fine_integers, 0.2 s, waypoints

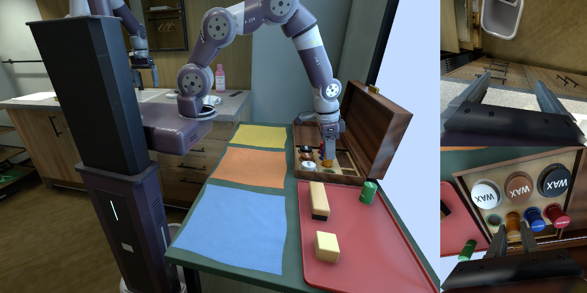R 182 -618 69, 2 -21 -98, 100 9 0, 30. L 307 214 256, -1 1 -100, -10 100 1, 94. Base. Camera -540 -509 431, 82 34 -45, 36 -93 -4
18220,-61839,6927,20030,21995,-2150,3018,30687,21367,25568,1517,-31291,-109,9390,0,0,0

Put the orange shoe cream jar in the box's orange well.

18240,-61842,6405,20021,21985,-2153,2545,30683,21385,25566,1513,-31303,-108,9390,-4,-18,0
